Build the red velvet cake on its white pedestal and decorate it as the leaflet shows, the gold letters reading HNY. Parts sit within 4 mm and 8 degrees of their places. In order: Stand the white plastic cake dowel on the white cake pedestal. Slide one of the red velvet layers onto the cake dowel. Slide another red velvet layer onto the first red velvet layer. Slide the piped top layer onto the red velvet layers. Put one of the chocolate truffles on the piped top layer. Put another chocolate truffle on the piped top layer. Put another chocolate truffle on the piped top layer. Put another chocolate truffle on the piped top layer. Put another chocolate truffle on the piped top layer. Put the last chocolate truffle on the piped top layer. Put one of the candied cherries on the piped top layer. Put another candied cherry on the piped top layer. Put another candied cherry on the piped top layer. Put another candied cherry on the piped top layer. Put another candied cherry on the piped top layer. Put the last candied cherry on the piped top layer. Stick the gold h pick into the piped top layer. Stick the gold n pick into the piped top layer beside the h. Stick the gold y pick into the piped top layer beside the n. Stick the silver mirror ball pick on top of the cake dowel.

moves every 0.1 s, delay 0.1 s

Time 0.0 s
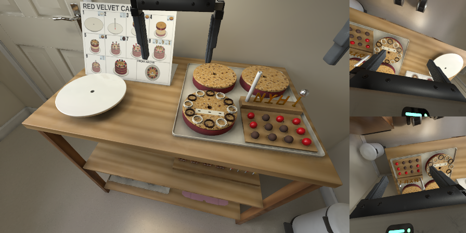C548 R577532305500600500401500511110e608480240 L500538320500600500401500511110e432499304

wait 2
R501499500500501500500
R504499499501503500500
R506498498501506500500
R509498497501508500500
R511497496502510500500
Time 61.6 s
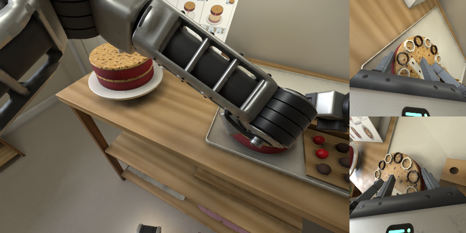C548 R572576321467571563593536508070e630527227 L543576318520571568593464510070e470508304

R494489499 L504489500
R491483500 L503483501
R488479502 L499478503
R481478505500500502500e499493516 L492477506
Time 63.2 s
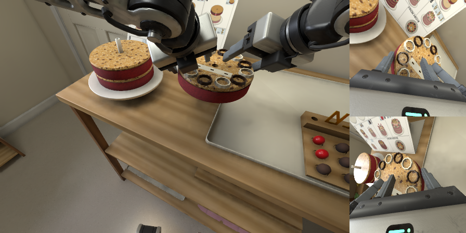C548 R537548337471571565593536502070e615505262 L508548337523571566593465505070e426496301

R465479513501500502500e474482521 L476479513
R465479512501500503500e473482519 L476480513501503497500
R464479512501500503500 L476480514501503497500
R464480512501500502500 L475481514501503498500
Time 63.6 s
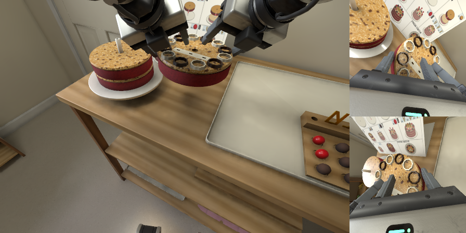C548 R525541343473571565593536500070e604498272 L495541343525571566593464503070e412498296

R464482513501500502500 L475481514501503498500e476503484
R463482513 L475482515501503498500
R463483512501500502500 L475483514501503498500
R463484512 L474485514501503498500
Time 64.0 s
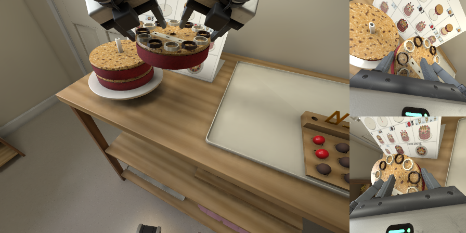C548 R510534350475571566593535498070e588492281 L480534350526571565593464501070e399500288

R462486513501500503500 L474486514501503498500
R462488513501501503500e464494511 L474488515501503498500
R462489513 L473490516501503498500
R461491513501500502500 L473492515501503497500
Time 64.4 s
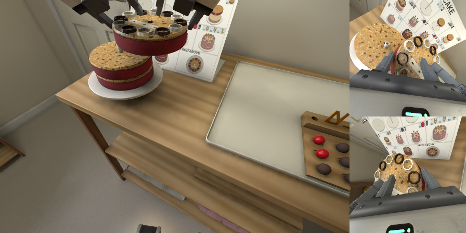C548 R498530356476571567593536496070e577491285 L468530357528571565593464499070e393504284

R461495513 L473494515501503498500
R461498513501500502500 L473498515501503498500
R462501513 L474501515500503498500e491507492
R463503512501500503500 L475503514500503498500
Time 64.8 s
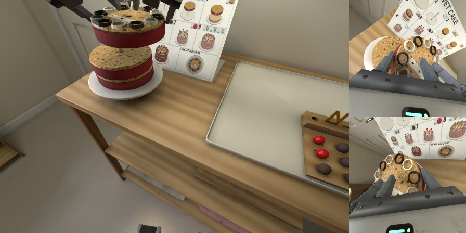C548 R482530363478571567593535494070e557493290 L453531365530571564593464497070e387509280

R466505511501501503500 L478504512501503498500
R473504507 L485504509
R481503503 L493502505501502498500
R488500501 L500499501
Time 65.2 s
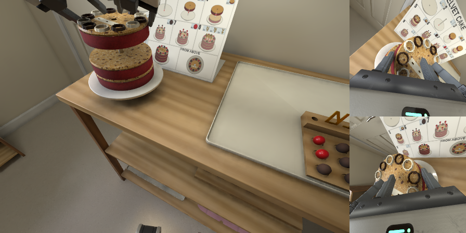C549 R473533367479570568593536492070e546497291 L443534369531571563593464495070e385512278

L504497500
hold
hold
R495498498500499501500 L507497498
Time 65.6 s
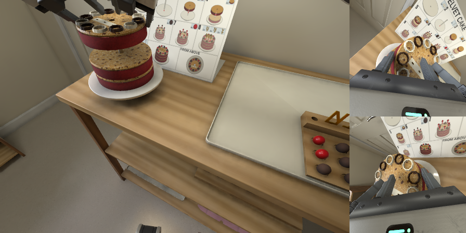C548 R472533368479570568593536492070e545497291 L443534370531571563593464495070e385513278

L507498498501502497500
R495499498501498500500 L507500498502502496500
R495500498502498500500 L507501498
R494502498 L507502499501501497500
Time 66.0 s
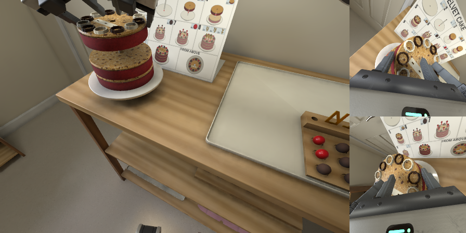C548 R473534368480570568594534492070e544497291 L443535370533570564592462494070e384513277

R494503498 L507503499501501497500
R494504498 L507503498
R494503498 L507502498
R494502498 L507500498
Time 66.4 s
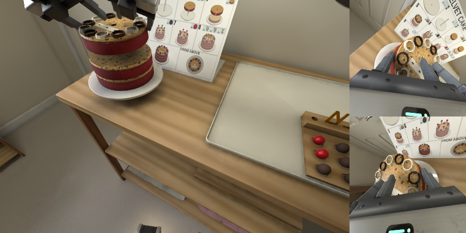C548 R473536368480570569594534492070e544498292 L443538370533569564592461494070e383515277

hold
R494499497 L506497499
hold
hold
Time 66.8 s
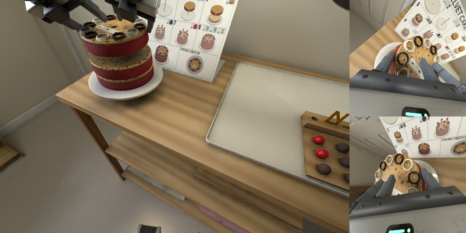C548 R472537368480570569594534492070e545498292 L443539370533569564592461494070e383515277

L507496498
R494499498 L507497498
R494504498 L507503498
R494510498 L506509498
R494513498 L506512499
R494513498 L507511499
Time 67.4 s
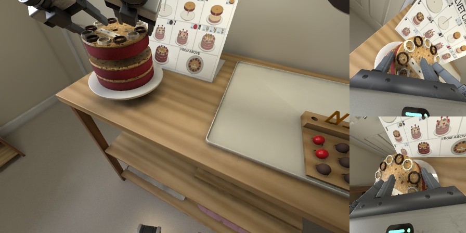C548 R472541368480570569594534492070e545500293 L443542370533569564592461494070e383517276

R495507498 L507505498
R494501498
hold
hold
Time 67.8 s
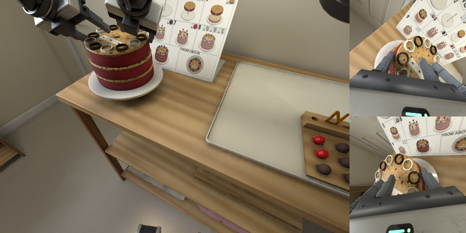C548 R473544368480570569594534492070e545501293 L443545370533569564592461494070e383517276

L506497499
R494498498 L506498499
R494500499 L506499498501501498500
R496501499500498501500 L505500498
R498500499 L502500499500500499500
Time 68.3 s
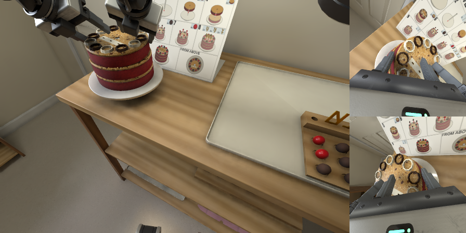C548 R472545368480570569594534492070e545501293 L443546370533569565592461494070e382518276

R502498499501499501500 L498499499
R505493499 L494495499500500500500
R508488500500500500500 L491489500500499500500
R508480500 L492481501
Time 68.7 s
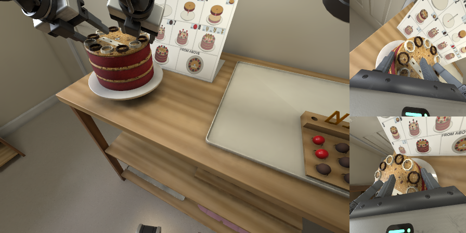C548 R473544368479569569594534494069e547501293 L441546369533569565592461495068e382518276

R506475500 L495475501e502491500
R503478500 L498478500e502491500
R501485500 L499484499e502494501
R500492500 L499492500
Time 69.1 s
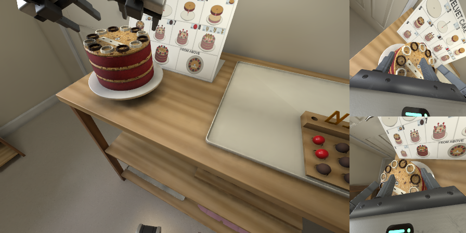C548 R476534368479570569594534494069e548497292 L439536370532569565592461496068e382515276

hold
hold
hold
B500500502
B498500509
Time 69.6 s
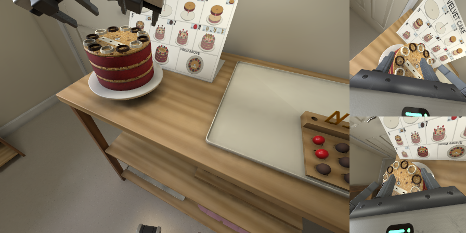C548 R476533368479570569594534494069e548496292 L439534370532569565592461495068e382514275

B496500520
B495500531
R499500500 L499500499 B494500541
R499500500 B492499550
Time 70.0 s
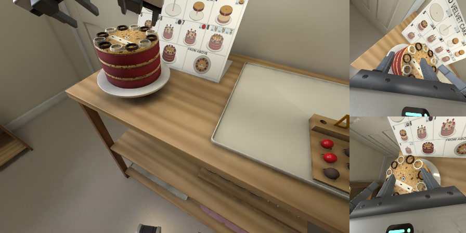C548 R476533368479570569594534494069e547496292 L439534370532569565592461495068e381514273

L499500499 B490499558
R499499499 L499499499 B489499565
B488500570
R499500500 L499500500 B488500574
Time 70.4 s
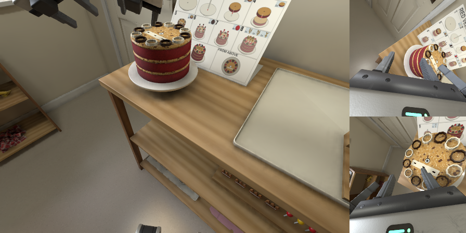C548 R476533368479570569594534494069e546497292 L438534369532569565592461495068e381515271

B488499577
B487499578
B487499578
B487499576
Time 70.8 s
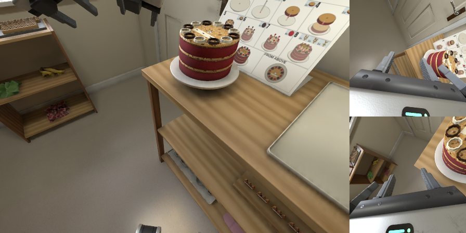C548 R475533368479570569594534494069e548497291 L438535369532569565592461495068e382515275

B488499572
B489499567
B490499562
B491500555
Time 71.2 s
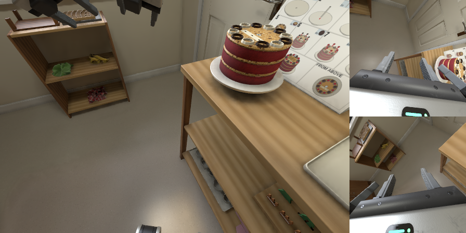C548 R475533368480570569594534494069e546497292 L438534369532569565592461495068e381515272

R501500500 L501500500 B493500546
B494500536
L502500501 B496500526
R501500500 B497500516
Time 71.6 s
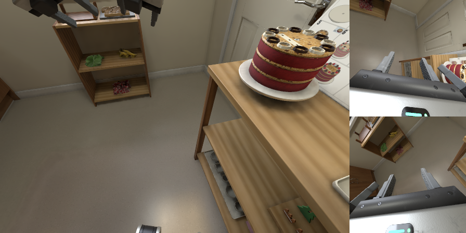C548 R476533368480570569594534494069e547496292 L438534369532569565592461495068e382515274

R502501501 L501500501 B500500507
B506500505
B516500509
R499501501 B527500516
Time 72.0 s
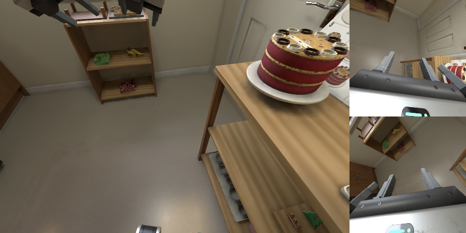C548 R476533368479570569594534494069e548497293 L439534370532569565592461495068e382515276

B537501523
R499501501 B545501529
L499501501 B552501533
B558502536
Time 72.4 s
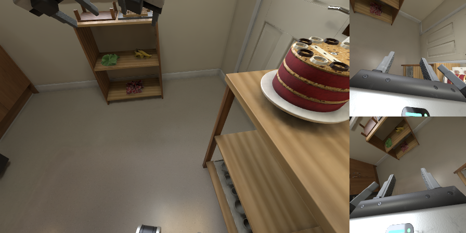C548 R476533368479570569594534494069e548497292 L439534370532569565592461495068e383514276

B563502539
R499500500 B565503541
R499500500 B566503541
B565503541
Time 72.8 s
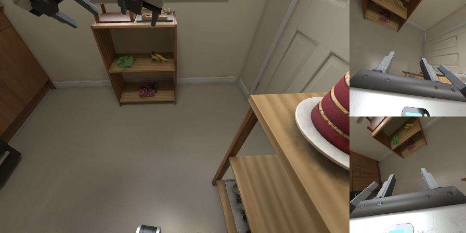C548 R476533368479570569594534494069e547496296 L439534370532569565592461495068e382515277

B562502539
B557502536
B552501532
B544501528
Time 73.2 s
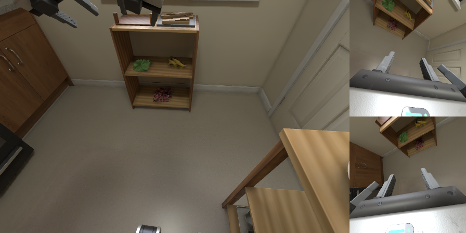C549 R476533368479570569594534494069e548497291 L439535370532569565592461495068e382514275

B536501523
R501499499 B526501516
L501499499 B516500510
hold
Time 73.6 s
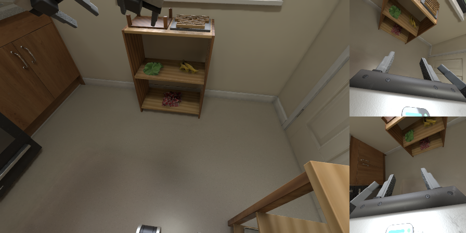C549 R476533368480570568594534494069e548496292 L439535370532569565592461495068e383514275

B500500497
B499500490
B500500483
B501500477
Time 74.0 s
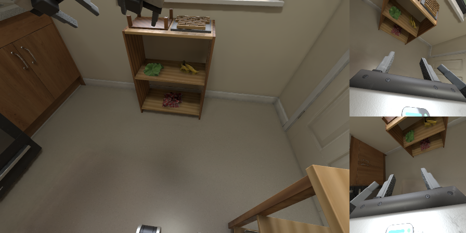C548 R476533368479570569594534494069e548497292 L439534370532569565592461495068e383514276

R501500500 B501500471
R501500500 L501500500 B500500465
B500500459
R501500500500501500500 B500500454
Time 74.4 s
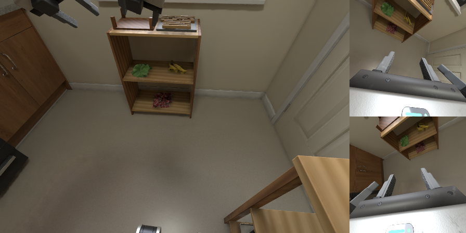C548 R476533368479570569594534494069e550496291 L439534370532569565592461495068e384514278

L500500501 B500500449
L500500501500501500500 B500500444
L501500500 B500500439
R501499500 B500500434
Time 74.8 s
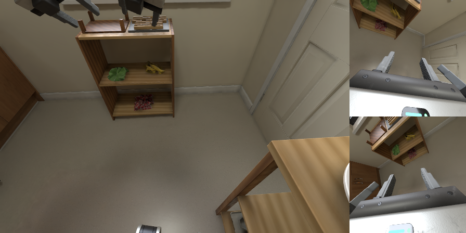C548 R476533368480570569594534493069e550496290 L439534370533569565592461495068e384514279

B500500430
B500500427
B500500425
B500500422
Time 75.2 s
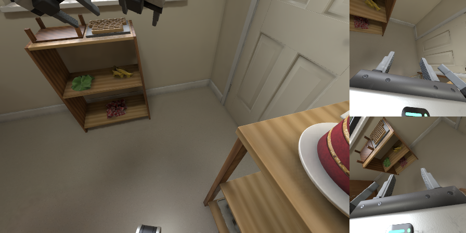C548 R477533368480570569594534493069e549496291 L439534370533569565592461495068e383514276

B500500420
B500500418
B500500417
L501500500 B500500416
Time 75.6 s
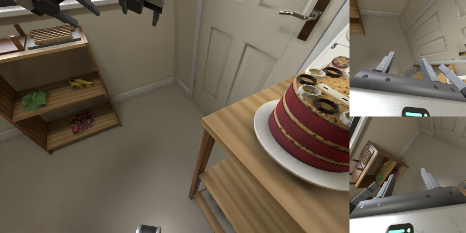C548 R477533368480570569594534493069e551496290 L439535370533569565592461495068e385514280

B500500416
B500500417
B500500418
B500500420
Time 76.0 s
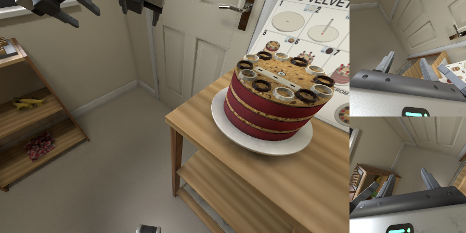C548 R477533368480570569594534493069e551496290 L440535370533569565592461495068e385514280

B500500421
B500500423
B500500426
L499499500 B500500430
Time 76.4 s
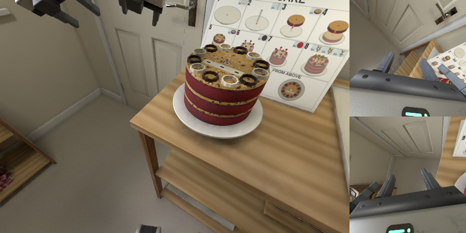C548 R477533368480570569594534493069e551496290 L440535370533569565592461495068e385514279

B500500434
B500500438
B500500442
B500500447
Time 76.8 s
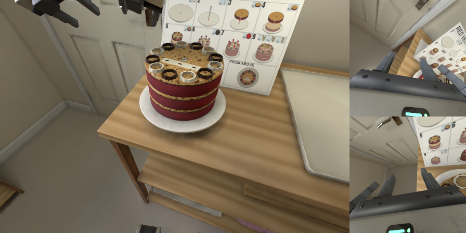C548 R477533368480570569594534493069e550496290 L439534370533569565592461495068e384514278

L499500499 B500500453
R499500500 B500500458
B500500463
B500500469
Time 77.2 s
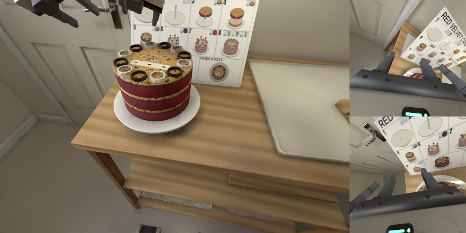C548 R476533368480570569594534493069e548496291 L439534370533569565592461495068e383514276

B500500476
L499500500 B500500482
R498500499 L498500499500499500500 B500500489
B500500495
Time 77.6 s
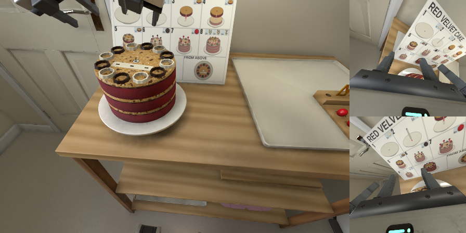C548 R476533368480570569594534493069e548496291 L439534370533569565592461495068e383514276

R499500500
hold
hold
R510503496500501500500 L498501497499500501500
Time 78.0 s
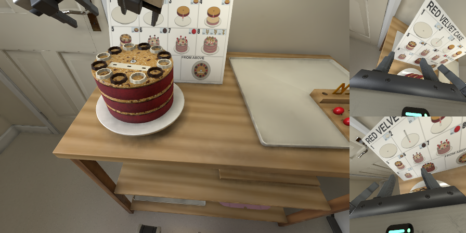C548 R476533368480570569594534493069e548496291 L439534370532569565592461495068e383515275

R522506492499502499500 L495501493498500501500
R539509486498504498500 L492501488497499502500
R552513480496506497500 L488503484495499503500
R560515477496507497500 L486504482494499504500
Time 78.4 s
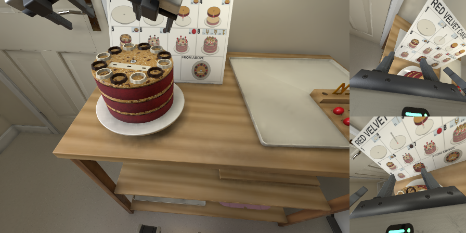C548 R489536363485571568594532488069e557494291 L436535366530572563593463498068e382515274

R564516475495507497500 L486503481494499505500
R565517475495507496500e549495481 L486503480493498505500
R565517475495507496500e546496478 L485503481493498505500
R565517475495507497500 L485503481494499504500
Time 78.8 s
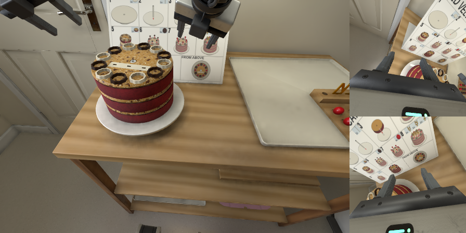C548 R520544351496577564593525475069e584491282 L429537356522581555596471504068e379516269

R565517475495508497466 L485503480494499504500
R565517474495508496500 L485503480494499505500
R565516474495507496500e541509468 L486503481494499505500
R565517475495507497500e539512464 L485504481493499505500
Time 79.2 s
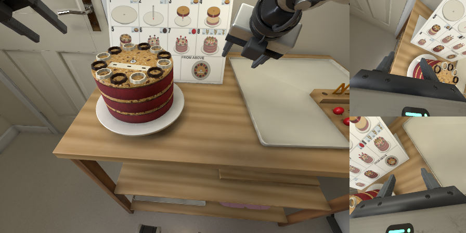C548 R548551340507581559591519464064e604495269 L422538347516586548597478507068e377517265

R565518475495507497500e537517463 L485504480493499505500
R565518475494507497500e535522461 L486504480494498505500
R564518475495507497500e532525459 L486505481494498504500
R564519475495508497500e529535459 L485506481494499504500
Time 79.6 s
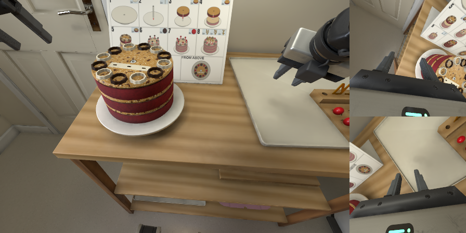C548 R576559329515584552587513453035e620504252 L416540339509591540598486511068e375519261

R564520475495508497500 L485506481494499505500
R564521474495507497500 L485507481494499505500
R563521475495507497500 L485508481494499505500
R560522476495507497500 L486509481494499505500
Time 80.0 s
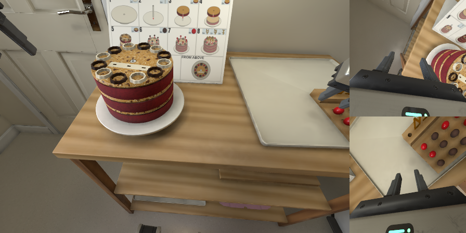C548 R604568318524587544582506443035e629521232 L409543330502595532599494514068e374522258

R556521478495507497500 L487509483495498505500
R542516483496505498500 L490508487496499503500
R527510489498503499500 L494505492497500502500
R513505495 L497503496
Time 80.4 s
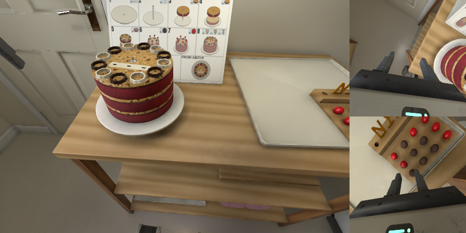C548 R622575311528588537578501438035e630529223 L405546325497596526599499515068e373524255

hold
hold
hold
hold
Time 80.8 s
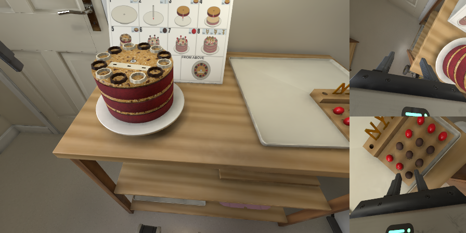C548 R624575310529588537578501437035e630530221 L404546324496597526599500515068e373524254

R500504501
R500509502
R501516502
R501519502
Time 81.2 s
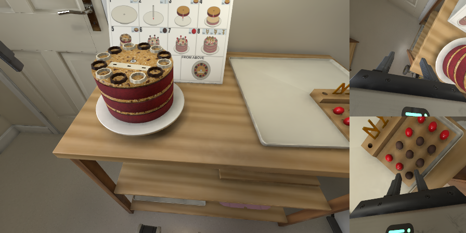C548 R624578310529588537578501437035e630530221 L404546324496597525599500515068e373524255

R500516501
R500511500500500500486
hold
R500501500
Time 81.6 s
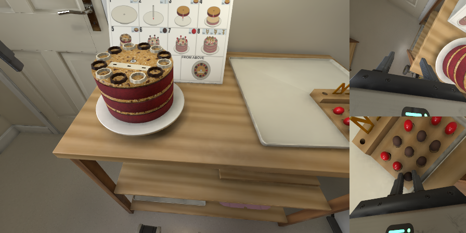C548 R624584311529588537578500437023e630530222 L405546324496597526599500515068e373524255

hold
R500499500
R500494500
R497486501
R488478504500498500500
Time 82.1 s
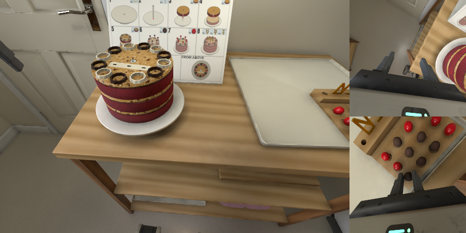C548 R624583311529588537578501437023e630530222 L404546324496597526599500515068e373524255

R477472508500495499500
R462471512500491499500
R449472516500488500500
R442473518499486500500
